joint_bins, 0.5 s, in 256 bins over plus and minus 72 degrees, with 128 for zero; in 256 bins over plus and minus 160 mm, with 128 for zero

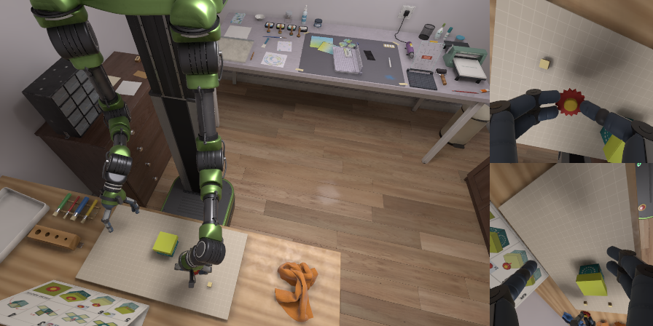R joints -33 -12 115 -38 -60 -118, 473 -47 960, 32 14 -94, -91 33 -26, 101, tips 0 -59 146, 12 59 147, -12 59 147. L joints 17 19 73 43 -93 89, 582 285 894, 1 -5 -100, 24 -97 5, 25, tips 0 19 130, 12 -22 131, -12 -23 131. Torso joints 742. Base. Camera 794 528 1940, -58 -13 -81, -22 98 0

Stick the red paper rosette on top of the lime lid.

128 128 128 128 128 128 205 128 128 128 128 128 128 128 128 128 111 112 153 128 133 146 21 128 128 128 128 128 128 128 128 128 128 128 128 128
